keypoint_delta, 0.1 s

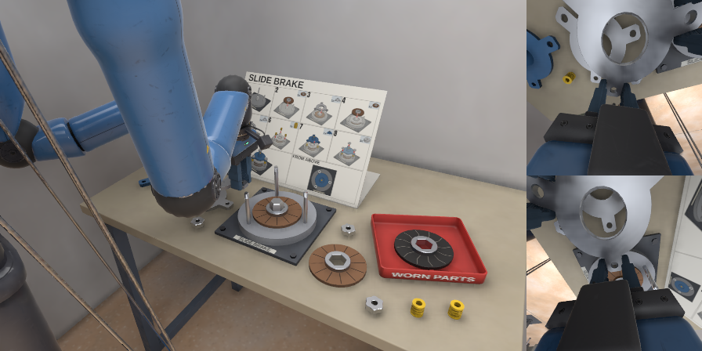R -76 491 788, 0 100 0, 53 0 85, 28. L -206 491 793, 0 100 0, 47 0 -88, 28. Base. Camera 586, -2 52 85, 100 4 0

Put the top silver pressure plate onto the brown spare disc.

R536472479515501524486501477 L535473478488501525513501478 B500500500
